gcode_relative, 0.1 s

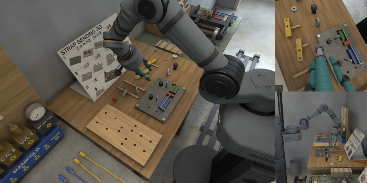R 503 -117 103, -32 -39 -86, -92 -7 37, 51. Base. Camera 298 487 741, 25 -58 -77, -93 -37 -2

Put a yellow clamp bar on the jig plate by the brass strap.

G91 G1 X13.0 Y-17.3 Z-6.1 A4.5 B-2.0 C4.9 S50.6
